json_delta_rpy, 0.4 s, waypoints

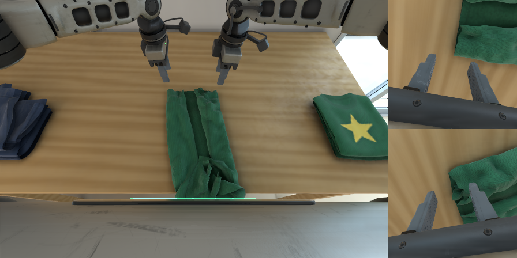R 526 -89 96, 0 11 -99, -100 0 0, 49. L 536 93 98, 0 -10 -100, -100 0 0, 49. Base. Head 0 62. Camera 104 0 499, 47 0 -88, 0 -100 0

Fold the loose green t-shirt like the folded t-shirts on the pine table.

{"right": {"position": {"x": -2.9, "y": 17.6, "z": -65.4}, "rotation": {"roll": -1.3, "pitch": 4.4, "yaw": -0.1}}, "left": {"position": {"x": -16.3, "y": -8.9, "z": -66.0}, "rotation": {"roll": 0.8, "pitch": 5.0, "yaw": -0.4}}, "base": {"forward": -0.1, "left": 0.0, "turn_left": 0.0}}
